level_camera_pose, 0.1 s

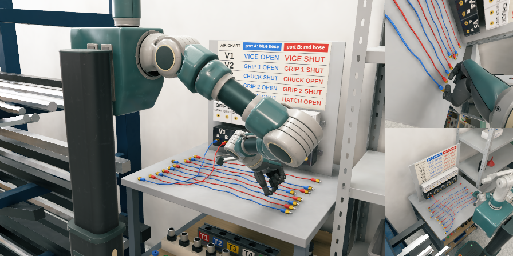R 264 508 1075, 38 88 -27, 57 1 82, 6, tips 17 32 107, 18 62 108, 6 43 74, -10 40 66, -22 39 59. Base. Camera 562, 0 26 97, 100 0 0
R566627519538588473557501582006t500500500i500500500m500500500r500500500l500500500 B500500500

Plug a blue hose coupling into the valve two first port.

R568630518538588472557501582006t500499500m500500499r500500499
